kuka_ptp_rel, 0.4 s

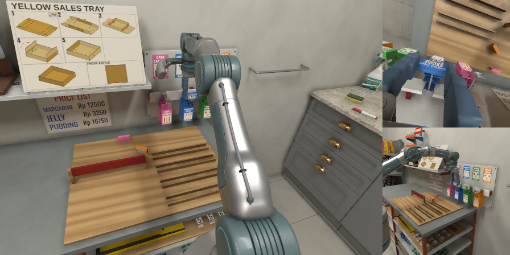R joints 19 54 43 0 82 -9, 728 -237 1046, 2 -1 -100, 17 99 0, 56. Torso joints 168. Base. Camera -70 234 1507, 69 -45 -57, -50 -86 7

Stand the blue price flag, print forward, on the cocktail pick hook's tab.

PTP_REL {A1 0.01, A2 0.03, A3 0.94, A4 0.05, A5 -0.90, A6 -0.02}
GRIP(71.2)
